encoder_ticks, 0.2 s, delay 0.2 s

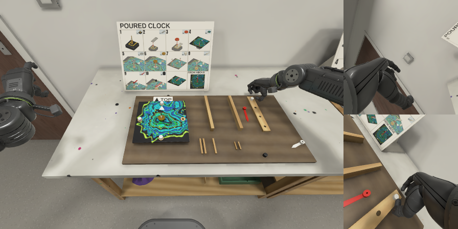R joints 94 59 -110 76 100 -37 -7, 617 -366 40, 0 0 -100, 94 35 0, 13, tips 14 21 90, 14 58 92, 5 37 63, -8 34 55, -18 33 50. L joints 112 95 -123 135 -16 -61 99, 506 405 216, 77 28 -57, -54 -19 -82, 45, tips 13 0 102, 13 -79 103, 5 -37 62, -8 -34 55, -18 -33 51. Torso joints 683. Base. Head 0 50. Camera 130 0 499, 64 0 -77, 0 -100 0
3112,2722,798,2914,3191,1624,1963,13,14,21,90,14,58,92,5,37,63,-8,34,55,-18,33,50,3321,3125,645,3582,1870,1349,3176,45,13,0,102,13,-79,103,5,-37,62,-8,-34,55,-18,-33,51,683,0,0,2048,2048,2617

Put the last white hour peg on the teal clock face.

3093,2718,799,2907,3191,1640,1958,13,14,21,90,14,58,92,5,36,62,-8,34,55,-18,33,50,3321,3125,645,3582,1870,1349,3177,45,13,-1,102,13,-79,103,5,-36,63,-8,-34,56,-18,-33,50,683,0,0,2048,2048,2616
